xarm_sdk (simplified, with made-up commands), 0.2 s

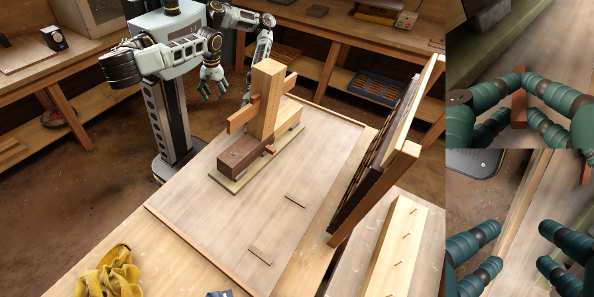R 341 -106 218, 2 1 -100, 92 39 2, 31, tips 18 -23 132, 19 24 131, -19 23 131, -19 -23 131. L 433 26 44, 36 -78 -50, -91 -42 0, 0, tips 19 7 130, 19 -5 130, -19 -13 131, -19 12 131. Base. Camera 860 -722 807, -41 53 -75, 79 61 0
right.set_servo_cartesian([340.7, -105.8, 218.4, 178.9, 0.0, 112.9])
right.set_gripper_position(233)
right.move_thumb(18.5, -23.2, 131.6)
right.move_index(18.6, 23.7, 131.0)
right.move_middle(-18.6, 23.1, 131.2)
right.move_ring(-18.6, -23.5, 131.0)
left.set_servo_cartesian([433.5, 25.6, 43.8, 179.8, -59.9, -64.9])
left.set_gripper_position(0)
left.move_thumb(18.6, 7.1, 130.0)
left.move_index(18.6, -4.7, 130.2)
left.move_middle(-18.6, -13.5, 131.0)
left.move_ring(-18.6, 12.0, 131.2)
base.move(0.0, 0.0, 0.0)

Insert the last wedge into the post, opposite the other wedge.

right.set_servo_cartesian([340.8, -105.8, 218.4, 178.9, 0.0, 112.9])
right.set_gripper_position(231)
right.move_thumb(18.5, -23.9, 131.5)
right.move_index(18.6, 23.4, 130.9)
right.move_middle(-18.6, 23.3, 131.2)
right.move_ring(-18.6, -23.5, 131.2)
left.set_servo_cartesian([433.7, 25.4, 54.3, 179.8, -59.9, -64.9])
left.move_thumb(18.6, 5.8, 129.5)
left.move_index(18.6, -2.0, 128.8)
left.move_middle(-18.6, -7.6, 129.1)
left.move_ring(-18.6, 5.5, 128.5)
